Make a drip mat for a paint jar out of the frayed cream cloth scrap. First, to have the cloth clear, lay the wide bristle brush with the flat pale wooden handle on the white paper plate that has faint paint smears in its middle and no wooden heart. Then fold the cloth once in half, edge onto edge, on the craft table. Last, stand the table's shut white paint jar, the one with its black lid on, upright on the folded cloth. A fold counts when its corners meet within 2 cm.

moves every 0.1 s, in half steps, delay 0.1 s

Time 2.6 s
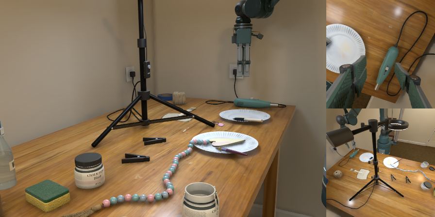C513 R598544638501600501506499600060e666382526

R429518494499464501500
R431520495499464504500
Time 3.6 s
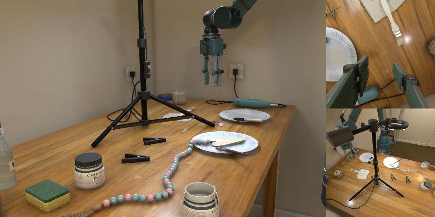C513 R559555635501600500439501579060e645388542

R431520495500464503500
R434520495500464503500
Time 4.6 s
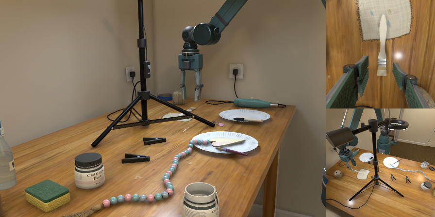C513 R536573633500600500412500547060e625398554

R500500500
hold
R500500500500500500495
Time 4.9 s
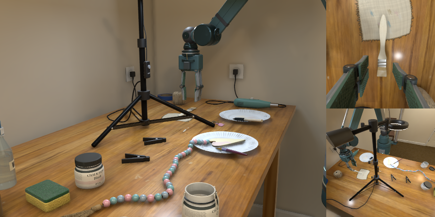C513 R536573633500600500412500547060e625398554

R500506500
R499514501
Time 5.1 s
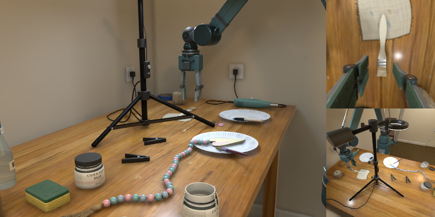C513 R536574633500600500412500547060e625398554

R497528503
R496540504
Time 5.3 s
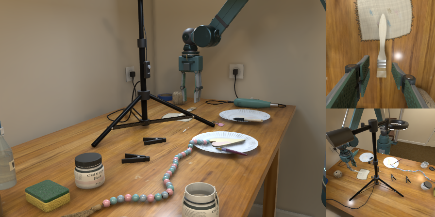C513 R536576634500600500412500547055e623399556

R496544504
R497538503497500500500
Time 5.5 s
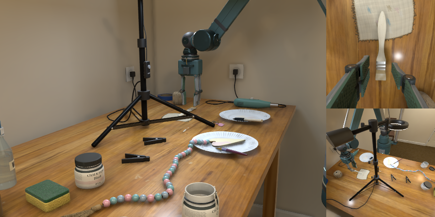C513 R535582634500600500412500547055e620402558

R499530501
R500522500500500500500
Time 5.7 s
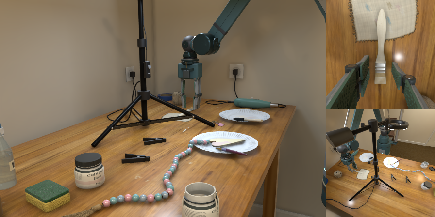C513 R535585634500600499412500547055e618404560

R501512499
hold
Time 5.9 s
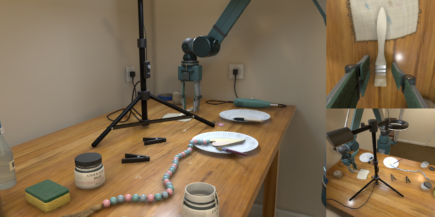C513 R535587634500600500412500547055e618404561

hold
R499500501500500500460
hold
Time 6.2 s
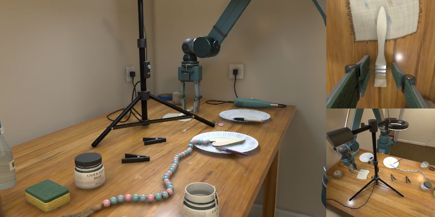C513 R535587634500600500412500547055e618404561

hold
hold
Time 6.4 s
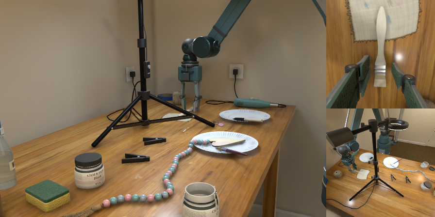C513 R535587634500600500412500547055e618404561

hold
hold
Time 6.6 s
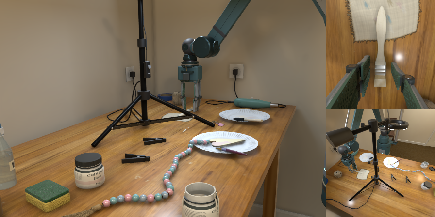C513 R535587634500600500412500547035e618404561

hold
hold
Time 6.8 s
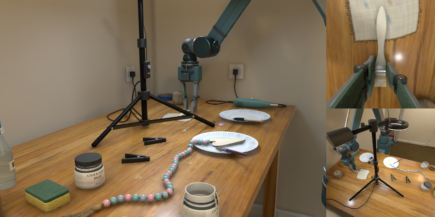C513 R535587634500600500412500547028e618404561

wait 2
R500490500
R501478499
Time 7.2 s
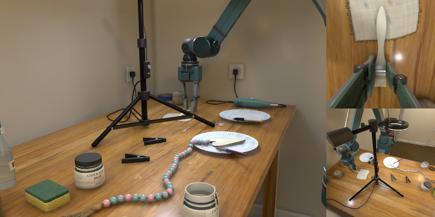C513 R535587634500600500412500547028e618404560

R504460499
R507444496500502500500
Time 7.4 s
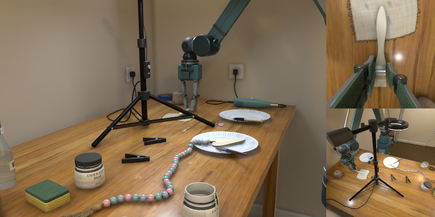C513 R535583634500600500412500547028e620402559

R527440485500510500500
R551450472500518500500
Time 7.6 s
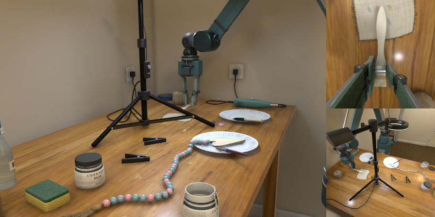C513 R537576633500600499413501549028e625398555

R572470459501524501500
R585490452500528500500
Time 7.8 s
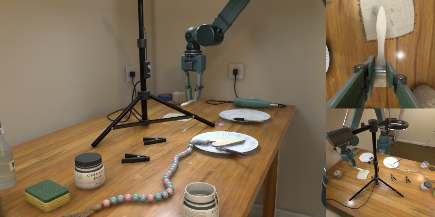C513 R543571630499600500417500556028e632394549

R589500451499530499500
R588502450499530496500
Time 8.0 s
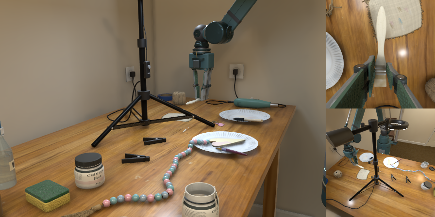C513 R553571624498600501424498565028e639390545

R588500450499530496500
R589500451499532496500
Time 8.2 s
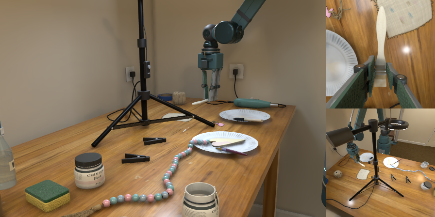C513 R563571619499600501432498573028e645388540

R589500451497532497500
R588500450497530497500
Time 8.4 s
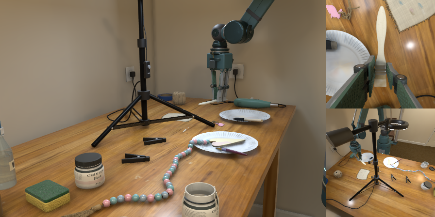C513 R573571613499600501442499581028e651385535

R589500451499530496500
R589502451499530496500
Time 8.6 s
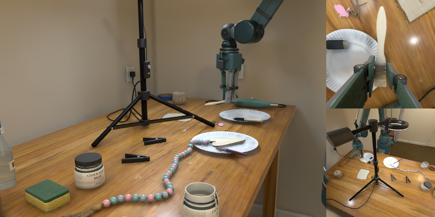C513 R583571607498600500452499588028e657383530

R587502451499530496500
R584504454499528496500
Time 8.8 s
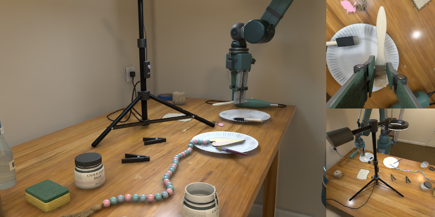C513 R593571602498600500462499593028e663382524

R565516464499522496500
R541528476499516496500
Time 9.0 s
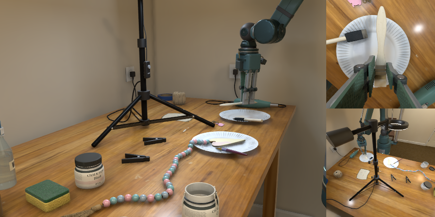C513 R601572597499600501472499596028e666381521

R520530489
R507524496
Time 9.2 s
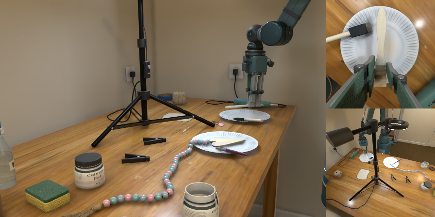C513 R605575595499600501477499597028e665381523

hold
R500502500
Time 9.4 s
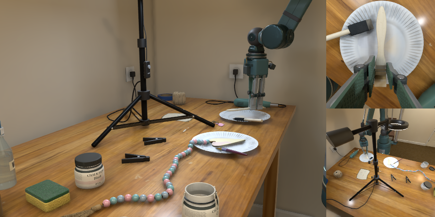C513 R605578595500600500477500597028e663382525

hold
hold
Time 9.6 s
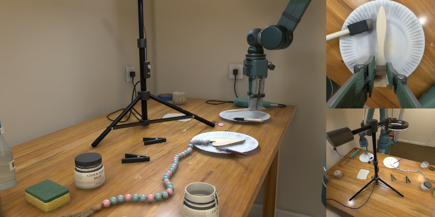C513 R606578595501600500477500597028e663382525

R497510503
R494520503
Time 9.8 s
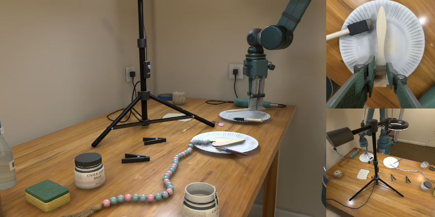C513 R605579595500600500477500597028e662382526

R494524503
R497522500501500501500
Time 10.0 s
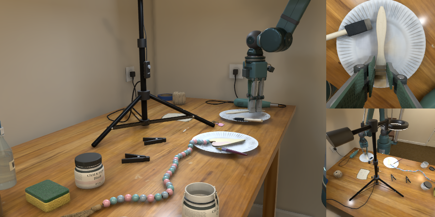C513 R605581595501600500477500597028e659383529

R499520501
R500516500499500501519
